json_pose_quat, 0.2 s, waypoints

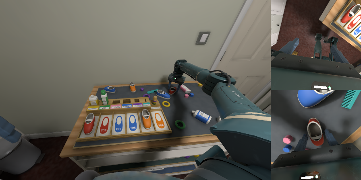R 525 -577 38, 0 1 -100, 91 41 0, 59. L 329 237 252, 0 0 -100, 0 -100 0, 110. Base. Camera 109 -37 466, 73 -35 -59, -43 -90 0
{"right": {"position": [0.525, -0.577, 0.038], "rotation": [0.003, -0.542, -0.840, -0.004], "gripper": 0.059}, "left": {"position": [0.329, 0.237, 0.252], "rotation": [0.000, 1.000, 0.000, 0.000], "gripper": 0.110}, "base": [0.000, 0.000, 0.000]}

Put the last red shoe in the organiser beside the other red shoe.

{"right": {"gripper": 0.052}}
